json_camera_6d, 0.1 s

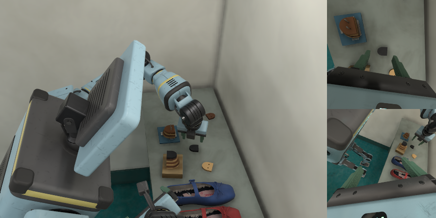R -44 255 831, -25 3 97, 76 -61 22, 110. L 120 117 1290, 9 51 86, 97 16 -20, 62. Base. Camera 1800, 0 -75 -66
{"right": {"position": [-0.044, 0.255, 0.831], "rotation": [-0.601, -0.789, -0.129, 0.759, -0.614, 0.217], "gripper": 0.110}, "left": {"position": [0.120, 0.117, 1.290], "rotation": [0.239, -0.846, 0.477, 0.967, 0.163, -0.196], "gripper": 0.062}, "base": [0.000, 0.000, 0.000]}

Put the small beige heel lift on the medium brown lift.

{"right": {"position": [-0.044, 0.255, 0.831], "rotation": [-0.601, -0.789, -0.129, 0.759, -0.614, 0.216], "gripper": 0.110}, "left": {"position": [0.135, 0.129, 1.277], "rotation": [0.526, -0.757, 0.388, 0.832, 0.362, -0.421], "gripper": 0.062}, "base": [0.000, 0.000, 0.000]}
